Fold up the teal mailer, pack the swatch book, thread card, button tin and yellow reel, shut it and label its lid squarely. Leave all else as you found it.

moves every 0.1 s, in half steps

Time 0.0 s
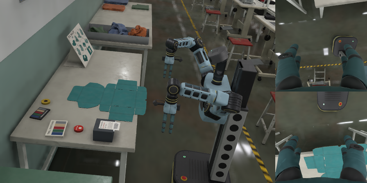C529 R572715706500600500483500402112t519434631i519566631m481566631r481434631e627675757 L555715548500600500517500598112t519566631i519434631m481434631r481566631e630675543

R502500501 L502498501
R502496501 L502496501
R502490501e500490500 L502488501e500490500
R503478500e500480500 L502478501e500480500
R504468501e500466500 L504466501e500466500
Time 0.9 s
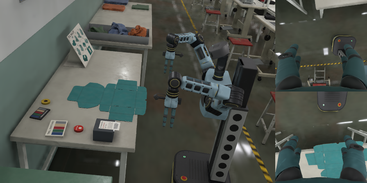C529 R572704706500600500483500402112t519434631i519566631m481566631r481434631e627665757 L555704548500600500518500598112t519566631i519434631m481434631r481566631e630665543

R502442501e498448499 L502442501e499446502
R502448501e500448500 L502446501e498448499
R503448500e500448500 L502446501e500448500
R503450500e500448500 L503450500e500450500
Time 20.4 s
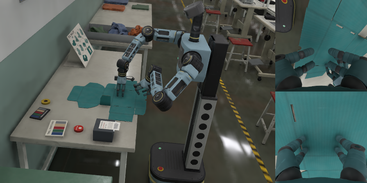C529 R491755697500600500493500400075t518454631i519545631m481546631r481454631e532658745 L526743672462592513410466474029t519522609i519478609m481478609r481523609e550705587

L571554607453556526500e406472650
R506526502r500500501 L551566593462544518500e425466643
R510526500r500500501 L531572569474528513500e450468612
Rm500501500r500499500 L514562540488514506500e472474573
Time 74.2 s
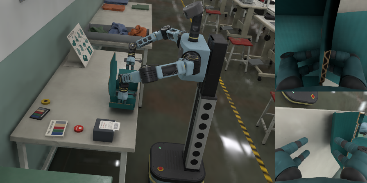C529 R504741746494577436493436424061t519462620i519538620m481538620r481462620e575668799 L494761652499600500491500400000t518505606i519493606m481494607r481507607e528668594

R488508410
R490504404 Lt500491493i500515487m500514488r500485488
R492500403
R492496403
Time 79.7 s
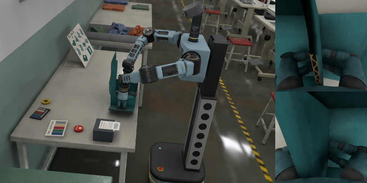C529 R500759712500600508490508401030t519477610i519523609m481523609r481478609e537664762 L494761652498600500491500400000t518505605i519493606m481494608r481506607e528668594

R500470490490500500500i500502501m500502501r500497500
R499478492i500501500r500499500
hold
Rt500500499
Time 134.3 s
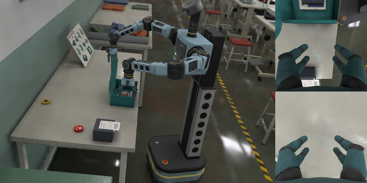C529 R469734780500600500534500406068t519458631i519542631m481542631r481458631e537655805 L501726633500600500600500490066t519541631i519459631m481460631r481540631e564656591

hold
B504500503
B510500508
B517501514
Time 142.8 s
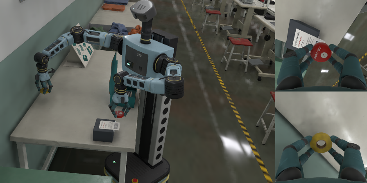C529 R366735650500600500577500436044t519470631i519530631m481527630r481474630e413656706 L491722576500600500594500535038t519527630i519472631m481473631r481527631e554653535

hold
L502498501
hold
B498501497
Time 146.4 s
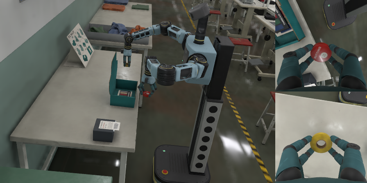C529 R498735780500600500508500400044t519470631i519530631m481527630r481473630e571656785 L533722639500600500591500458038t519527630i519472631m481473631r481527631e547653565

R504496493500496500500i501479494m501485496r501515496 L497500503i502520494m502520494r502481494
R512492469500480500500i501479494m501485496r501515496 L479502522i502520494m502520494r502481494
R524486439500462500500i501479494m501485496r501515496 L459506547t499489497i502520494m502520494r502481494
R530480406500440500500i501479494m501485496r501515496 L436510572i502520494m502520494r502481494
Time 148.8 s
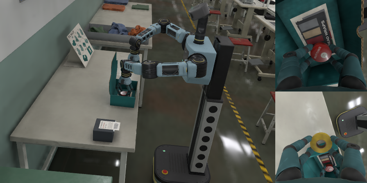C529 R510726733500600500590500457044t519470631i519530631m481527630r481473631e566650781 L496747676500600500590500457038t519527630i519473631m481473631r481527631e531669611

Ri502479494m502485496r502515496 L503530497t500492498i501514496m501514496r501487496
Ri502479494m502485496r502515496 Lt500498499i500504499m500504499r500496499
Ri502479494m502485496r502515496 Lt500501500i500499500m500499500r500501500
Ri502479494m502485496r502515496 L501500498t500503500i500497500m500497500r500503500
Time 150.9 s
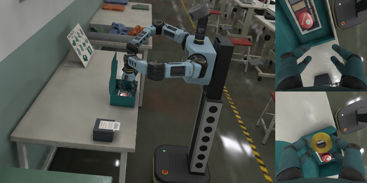C529 R505727709500600501590500457044t519470631i519530631m481527630r481473631e553649768 L501725647499600501591501459053t519535630i519466631m481465631r481535631e536656583

R474516373i502479494m502485496r502515496 L515474383499474502500
R473532390i502479494m502485496r502515496 L522456410500460503500i500505500m500505500r500495500
R473564429i502479494m502485496r502515496 L534438440499440504500t500496500i500505500m500505500r500495500
R474590466i502479494m502485496r502515496 L539424462501426506500t500496500i500505500m500505500r500495500
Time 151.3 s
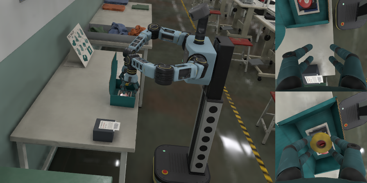C529 R500734692501600501590500457044t519470631i519530631m481527630r481473631e544653751 L505717632496600501599504484042t519529630i519471631m481471631r481529631e545654568

R482596493t499514496i502479494m502485496r502515496 L546416478503416505500t500496500i500505500m500505500r500495500e536464465
R490582502i502479494m502485496r502515496 L548410485505412507500t500496500i500505500m500505500r500495500
R499558504i502479494m502485496r502515496 L551408485505410507500t500496500i500505500m500505500r500495500
R502536504t500509498i502485497m502489498r502510498 L550408484508410506500t500496500i500505500m500505500r500495500
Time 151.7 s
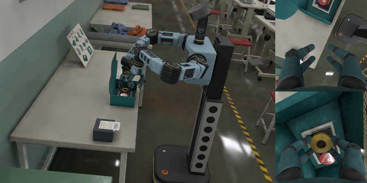C529 R498748691500600500590500457044t519470630i519530631m481527630r481474631e542662746 L513701629491600501593508535031t519524630i519477631m481477631r481523631e552648561

R502516501t500503500i500496500m500497500r500503500 L550410484509410505500t500496500i500505500m500505500r500495500
R502506501t500499500i500501500m500501500r500499500 L548410485511412506500t500496500i500505500m500505500r500495500
Rt500497500i500503500m500503500r500497500 L547410487511412506500i500504500m500505500r500496500
R502492501t500495500i500505500m500506500r500494500 L543412491511412506500t500496500i500504500m500505500r500496500
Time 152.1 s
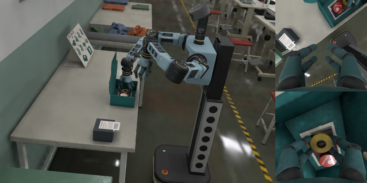C529 R498749691500600500590500457049t519468630i519533631m481530631r481471631e542663746 L521686626486599502562508578021t519520630i519482631m481482631r481518631e559644557

R502464501t500495500i500505500m500507500r500492500 L530422504513410506500i500504500m500505500r500496500e514464501
R504430501m500506500 L509434520516410505500t500496500i500504500m500505500r500496500
R517398501t500499500i500501500m500503500r500496500 L480454543516412505500t500497500i500504500m500505500r500496500
R528376500t500507500i500492500m500495500r500505500e514430530 L455470564516414505500t500496500i500504500m500505500r500496500
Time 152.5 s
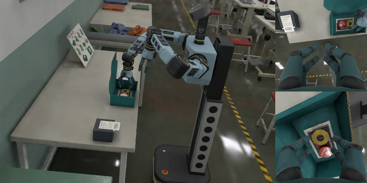C529 R499737691499600500590501457057t519464630i519537631m481535631r481465631e543658748 L521675630481598502512500599013t519515630i519487631m481488631r481514631e559637558

R530364504498500499500t500511500i500489500m500495500r500505500e519426531 L435486583518414507500i500504500m500505500r500496500
R522358508497498497500t500505500i500490500m500495500r500505500 L422494596519414508500t500496500i500504500m500505500r500496500
R511354512497498497500t500504500i500495500m500495500r500505500 L415498601522414508500i500504500m500505500r500496500
R501350514496496499500t500502500i500497500m500495500r500505500 L412500601524414509500t500496500i500504500m500505500r500496500
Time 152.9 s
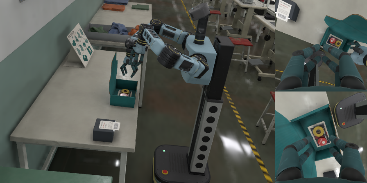C529 R502712692499600498591500458039t519472631i519527631m481529631r481471631e546645754 L507674646477597502461489592004t519511630i519491631m481493631r481509631e549631573

R499350514t500500501i500499500m500498500r500502500 L413500600524414509500i500502500m500503500r500496500
R496352517496496499500t500504500i500493499m500494499r500506499 L413500600524414509500t500496501i500499500r500501500e458484608
R492358522493496499500t500501500i500498500m500499500r500501500 L413500600526414509500t500496501e465488613
R488368531490494500500t500506498i500492498m500491498r500509498 L412500599528416510500t500496500
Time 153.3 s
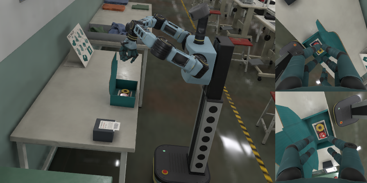C529 R501687695499600495592499460032t519475631i519523631m481525631r481474631e550636757 L491674664473596502422476558000t519507631i519491631m481495631r481510631e541628592

R476392548484488500500t500499500i500502500m500500501r500500501 L417500595528420510500t500498499i500504499m500505498r500495498
R464418569477484502500t500499501 L424500587525428510500t500495497i500512496m500511495r500487496
R450450596469478506500t500498501m500503501r500497501 L437500570522440508500t500491494i500519491m500518490r500480491
R442476615465474508500 L454500553516456505500t500491495i500516492m500516491r500483492
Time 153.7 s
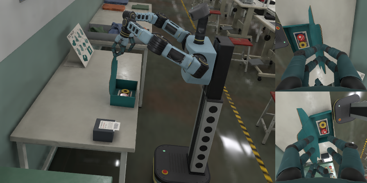C529 R494673708499598480595495470034t519475631i519524631m481525631r481475631e554635762 L478674678468595503407468517000t519505630i519494630m481496631r481507631e537630611

R440502621463474511500 L474500528510474503500t500498499i500505498m500506497r500494497
R443524614466476511500 L491500511t499500500i500503499m500504498r500496498
R453552593470480512500 Li500502499m500504498r500496498
R462578572477484509500 L501500496t500499499m500504498
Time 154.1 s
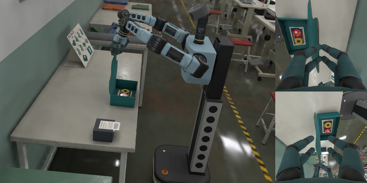C529 R484678727498591460599496486034t519475631i519525631m481525631r481475631e557644770 L476674681467594503406467508000t518507630i519494631m481495631r481508631e537631616

R474602551485490509500
R482610535491494505500e501546511 Lr500496498
R492598522493496505500 Lm500504498
R496574512
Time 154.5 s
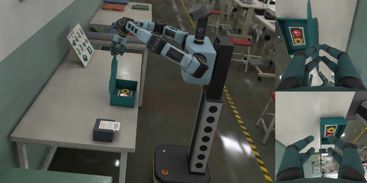C529 R480697733497588453600498490034t519475631i519525631m481525631r481475631e557652773 L475674681467594503406466509000t519507630i519494630m481495631r481508631e537631616

R501542506
R502518501
hold
hold
L503502497i500503499
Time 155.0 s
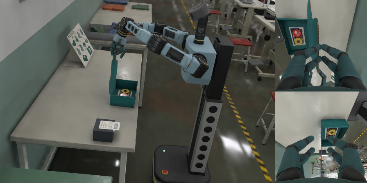C529 R480700734497588453600499490034t519475631i519525631m481525631r481475631e558654774 L475674681467594503406466509000t519507630i519494630m481495631r481508631e537631616

L504514498
L504528498m500503498
L504532498
L505528497r500497498
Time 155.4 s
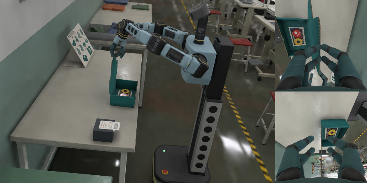C529 R480700734497588453600499490034t519475631i519525631m481525631r481475631e558654774 L476677681467594503406466509000t519507630i519494630m481495631r481508631e536632615

L519518495
L536510493
L543510494t500495499i500507497m500506498r500494498
L542516493r500493498
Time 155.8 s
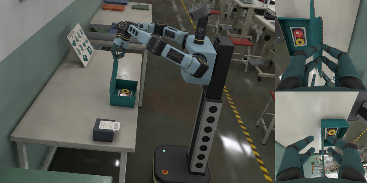C529 R480700734497588453600499490034t519475631i519525631m481525631r481475631e558654774 L480680680466594503406466509000t519507630i519495630m481496630r481507630e536631612

L545520493m500507498
L550526492
L546538494m500507497r500493498
L538550495m500506497r500494498
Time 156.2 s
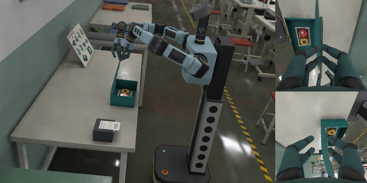C529 R481700734496588453600499490034t519475631i519525631m481525631r481475631e557654774 L488681680465594504407465509000t519506630i519496630m481497630r481506630e537630607

L528564494m500507497r500493498
L522574495
L519570495m500509497
L521566496
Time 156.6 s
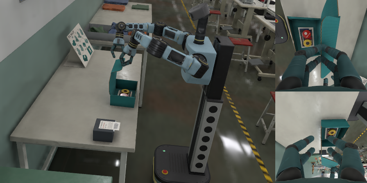C529 R480701734497588453600498490034t519475631i519525631m481525631r481475631e557655774 L493692679466594503406466509000t519505630i519497629m481497631r481505630e536633605

L514562496500500500500
L505562497m500509496e491520508
L493558499t500496498i500507497r500493497
L493548496m500510495r500492497
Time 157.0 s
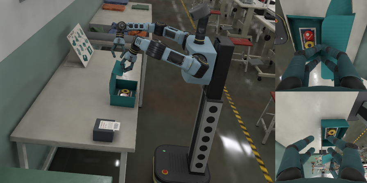C529 R480700734496588453600499490034t519475631i519525631m481525631r481475631e558654774 L494703679466594503406466509000t519506631i519495630m481495632r481506630e535636605

L524528486t500501499i500501498m500503497r500498498
L562508471503500500500t500511500i500489500m500490499r500510500
L579490441507502495500t500518500i500481501m500481499r500518500
L572480412514502489500t500517501i500481502m500481500r500518501
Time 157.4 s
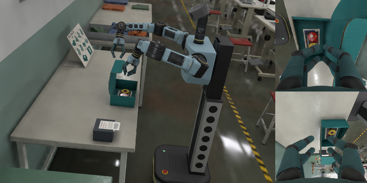C529 R480701734497588453600499490034t519475631i519525631m481525631r481475631e558654774 L499706677466594504406466509006t519512630i519490630m481491631r481510630e536635600

L548472384521504481500m500487500
L524470370526504477500i500494500
L492468367530506473500t500501500r500502500
L466464374531506471500e568542382
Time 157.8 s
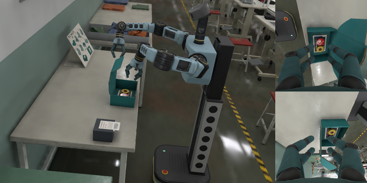C529 R480700734497588453600499490034t519475631i519525631m481525631r481475631e558654774 L507701655478596519403477507035t519526631i519475631m481475631r481525631e545639573

L436460386530506470500
L414460399531506471500
L400472423527506473500
L392490448523504478500
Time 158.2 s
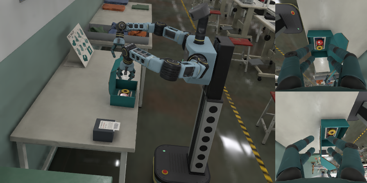C529 R480700734496588453600499490034t519475631i519525631m481525631r481475631e558654774 L494695637497593538401493508035t519526631i519474631m481475631r481525631e551645563

L393512482518504484500
L401530507513502490500
L418534521
L440528520504500498500
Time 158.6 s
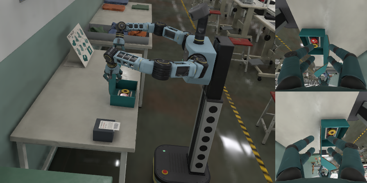C529 R480700734497588453600499490034t519475631i519525631m481525631r481475631e558654774 L476698636506588546400501510035t519526631i519474631m481475631r481525631e541650574

L466516513
hold
L500502503
hold
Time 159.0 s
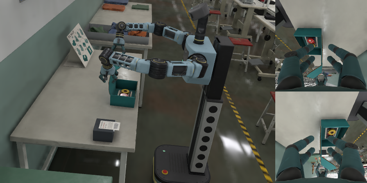C529 R480700734497588453600499490034t519475631i519525631m481525631r481475631e558654774 L471700637506588547400502510035t519526631i519474631m481475631r481525631e538652579

hold
hold
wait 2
L502498501
hold
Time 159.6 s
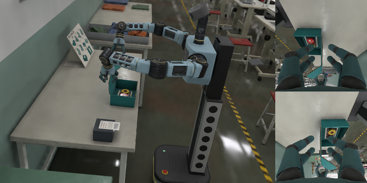C529 R480700734497588453600499490034t519475631i519525631m481525631r481475631e558654774 L471701638506588547400501510035t519526631i519474631m481475631r481525631e538652579

hold
hold
R501522486t500505500i500496500m500495500r500505500 L506524512t500495500i500505500m500505500r500495500
R502548473t500511500i500490500m500489500r500511500 L507548523t500489500i500511500m500511500r500489500
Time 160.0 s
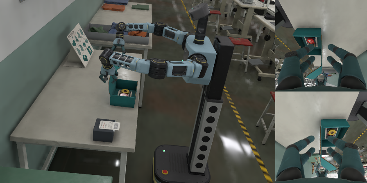C529 R480701733497588453600499490032t519476631i519524631m481525631r481475631e558655774 L471701638506588547400501510034t519525631i519475631m481475631r481525631e538652580

R499568463t500503500i500496500m500495499r500505499 L508568535t500498499i500504499m500504499r500496499
R499570463t500506498i500489498m500489497r500511497 L507570536t500493498i500511497m500511497r500489497
R501558467t500504500i500496500m500496500r500505500 L506558531t500497500i500503500m500502500r500498500
R503540477 L505540522t500495500i500506499m500506499r500494499
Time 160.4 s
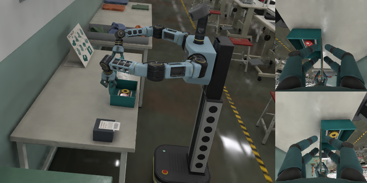C529 R479713727497588453600498490015t519484630i519515630m481514630r481486630e556659772 L472713644506588547400502510016t519516630i519485630m481485630r481515630e536657582

R503520487t500503501i500498501m500498501r500502501 L506522512t500499501i500501501m500501501r500499501
R504508495t500504501i500497501m500496501r500504501 L505508504t500497501i500503501m500503501r500497501
Rt500505500i500496500r500505500 Lt500497501m500502501r500498501
Rt500505500i500495500m500495500r500505500 Lt500496501i500503501m500503501r500497501
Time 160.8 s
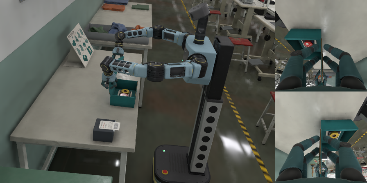C529 R480716726497588453600499490006t519490631i519512631m481511631r481490631e556660772 L472716646506588547400501510009t519513631i519488631m481488631r481512631e536658583

Rt500506500i500495500m500494500r500505500 Lt500495500i500504500m500504500r500496500
Rt500505500i500496500m500494500r500505500 Lt500494500i500505500m500505500r500495500
Rt500501500i500495500m500499500r500502500 Lt500494499i500505500m500505500r500495500
Rt500504497i500494497m500493496r500506497 Lt500495500i500505500m500505500r500495500
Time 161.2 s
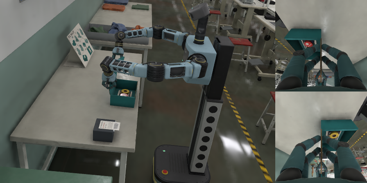C529 R480716726497588453600499490000t519492632i519509632m481509632r481492632e556660772 L472716646506588547400501510000t519508632i519491632m481491631r481508631e536658583

Rt500509495i500487493m500486492r500513493 Lt500496498i500504498m500504498r500496498
Rt500514493i500481490m500480489r500520489 Lt500492496i500512494m500511494r500489494
Lt500488493i500519490m500518490r500483490
Rt500512494 L503498500500498500500t500488493i500519489m500519489r500482490
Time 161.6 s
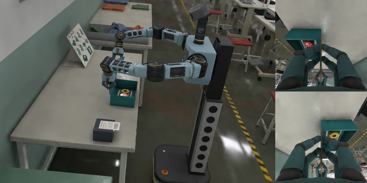C529 R480716725497588453600499490000t519494631i519507631m481507631r481494631e556660772 L472716646506588547400501510000t519506631i519492631m481493631r481507630e536658583

R506498499500506500500r500518490 L507498498500492500500m500518490
R510498498500516500500 L510498498500484500500r500483491e504490488
R515498497500528500500 L515498497499472502500
R521498496500540500500 L521496499498462499500i500518491
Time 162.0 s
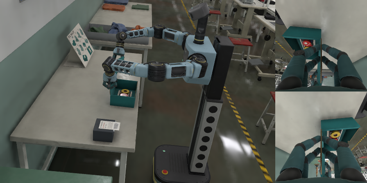C529 R481716725492588454598499479000t519494631i519507631m481507631r481494631e558660774 L473716646500588547400501498000t519507630i519493630m481493630r481506630e537656580

R526498493500550497500 L527496502500450497500
R529498490498558493500 L527496504501442493500
R527498486493562487500 L529498508504438485500
R527498483485564480500 L530498511511436478500
